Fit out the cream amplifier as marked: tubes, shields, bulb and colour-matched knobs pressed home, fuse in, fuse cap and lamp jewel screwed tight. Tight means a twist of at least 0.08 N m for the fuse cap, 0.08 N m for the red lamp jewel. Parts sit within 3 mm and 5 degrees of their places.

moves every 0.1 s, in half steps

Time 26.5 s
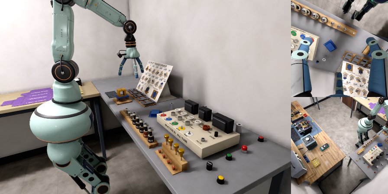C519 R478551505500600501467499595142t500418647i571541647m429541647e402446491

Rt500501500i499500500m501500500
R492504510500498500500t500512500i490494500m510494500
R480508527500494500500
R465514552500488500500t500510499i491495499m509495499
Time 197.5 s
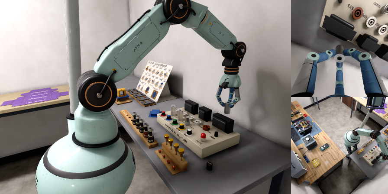C519 R593580447501600500463500593021t500481646i517509646m485509646e523478416

R464444513
R475464508500498502500
R488484503
hold
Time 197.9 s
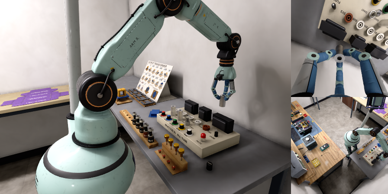C519 R589573448500600500462500592021t500481646i517509646m485509646e517472415

hold
hold
B496501500
B483502499
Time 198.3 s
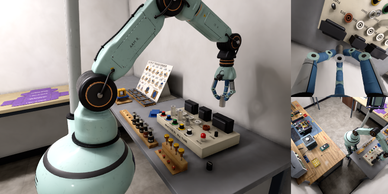C519 R588574448500600500462500592021t500481646i517509646m485509646e517472415

B468504498
B457506497
B454506497
B460505497
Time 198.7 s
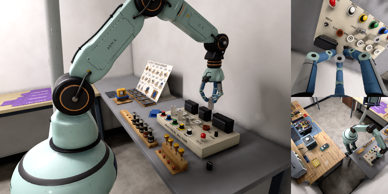C519 R570573441500600500463500593021t500481646i517509646m485509646e501473409

B475503498
hold
hold
hold
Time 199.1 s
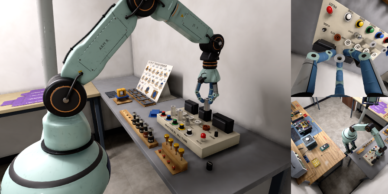C519 R568574440500600500463500593021t500481646i517509646m485509646e495472407

hold
hold
hold
hold
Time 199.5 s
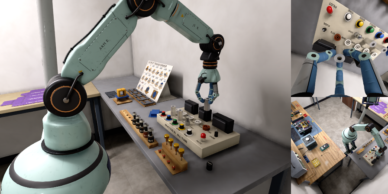C519 R567573440500600500463500593021t500481646i517509646m485509646e496472407

hold
hold
R484502504
R467506510
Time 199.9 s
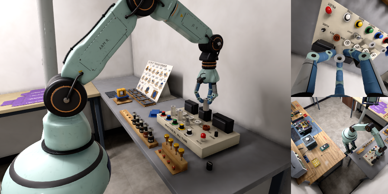C519 R565574440500600500463500593021t500481646i517509646m485509646e495472407

R445512519500498500500
R428514526
R426516524
R435518520500498500500
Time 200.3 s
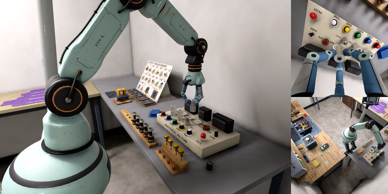C519 R551577445500600500462500593021t500481646i517509646m485509646e488467408

R460520512
R481518505
R495512503
hold
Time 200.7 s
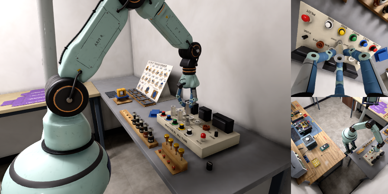C519 R547580446500600500462500592021t500481646i517509646m485509646e486466409

hold
hold
R500502500499500502500
R500504502497500503500i481491489
R503504503
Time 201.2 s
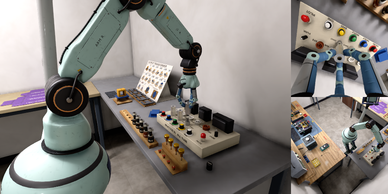C519 R547581447499600499461501592021t500481646i516510646m484509646e487467410

R502506501498500500500
R500516500
R500528500
R500532500
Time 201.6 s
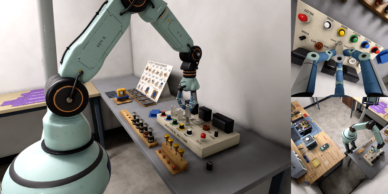C519 R547585447499600498461501592021t500481646i516510646m484509646e489468411

R500532500
R500532500
R500532500
R500522500
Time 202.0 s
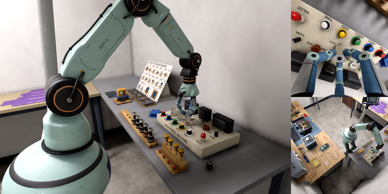C519 R547592447499600498462501592021t500481646i516510646m484509646e491471413

R500512500
R500506500
R500506500
hold
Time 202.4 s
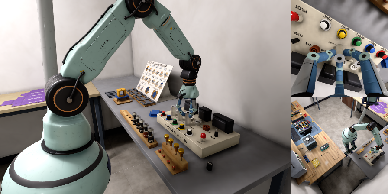C519 R547593447499600498462501592021t500481646i516510646m484509646e492472413

hold
hold
R500510500t500522488i472484480m528484480
R500522500t500530481i464479469m536479469
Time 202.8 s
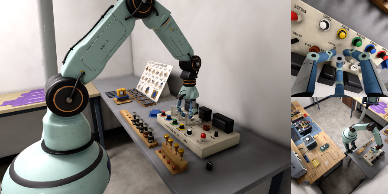C519 R547595447499600498462501592021t500482646i516509645m485509646e493473413

R500524500t500530480m536479468
R500520500t500530480i464479469
R500522500
R500528500t500529481
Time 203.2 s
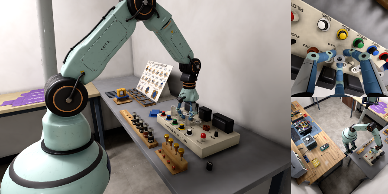C519 R547597447499600498462501592020t500482645i516509645m485509645e494474414

R500528500
hold
R500516500
R500506500
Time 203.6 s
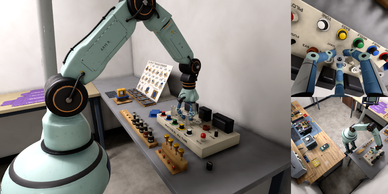C519 R547597447499600498462501592020t500482645i516509645m485509644e494474414

R500498500
R500492500
R500492500
R500492500
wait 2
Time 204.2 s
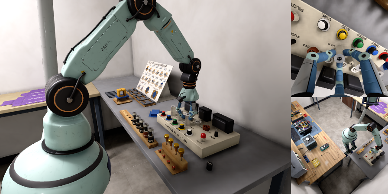C519 R547597447499600498462501592020t500482645i516509645m485509645e493474414

R500496500t500516492i479488488m520488488
R500500500t500500499i499500500m501500500
Rt500498500i501501500m498501500
Rt500497500i503502500m497502500
R500502500t500494500i505503500m494503500
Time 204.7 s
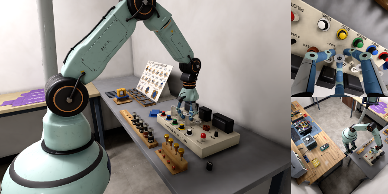C519 R547597447499600498462501592026t500478645i519510646m483510645e493474414

Rt500493501i506504500m493504501
Rt500496501
hold
R500490500t500497501i503502501m496502501
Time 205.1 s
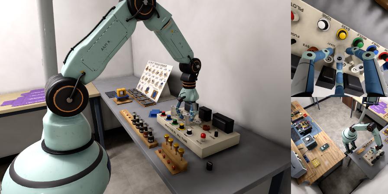C519 R547597447499600498462501592039t500473646i524514646m476514646e494474414

R500472500
R488460503500496500500t500497500
R469456509500488500500
R445462519500476500500
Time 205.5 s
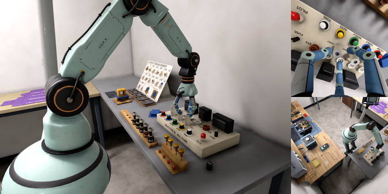C519 R544589448499600498458501591045t500469647i526515647m474515647e489469412

R419474530500466500500
R404486535500460502500
R398494537500458502500
R398500537500456502500
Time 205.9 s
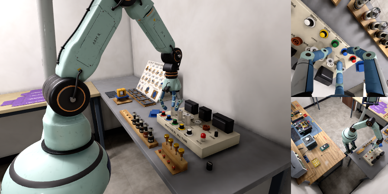C519 R524585455500600498434501575045t500469647i526515647m473515647e478462413

R400502536502458500500
R400504536502458500500
R397506535500458502500
R400508536500458502500
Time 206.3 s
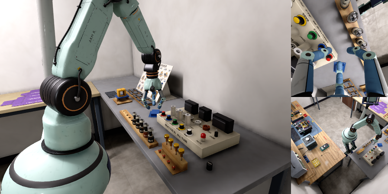C519 R502586463501600499414501551045t500469647i526515647m473515647e469459415

R402510536502458501500
R407514533500460502500
R417518530500464502500
R438524523500474502500
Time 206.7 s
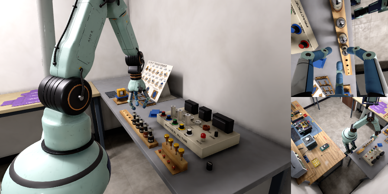C519 R482589470501600499403501523045t500469647i526515647m473515647e462458419

R466526514500486502500
R487520505
R496510501502498501500
hold
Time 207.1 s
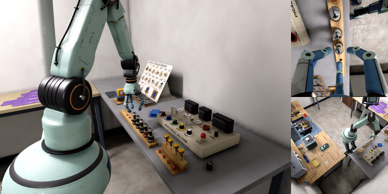C519 R477593472500600500401500516045t500469647i526515647m473515647e462460423

R502500500
hold
R502506501t500505500i495497500m505497500
R503516503
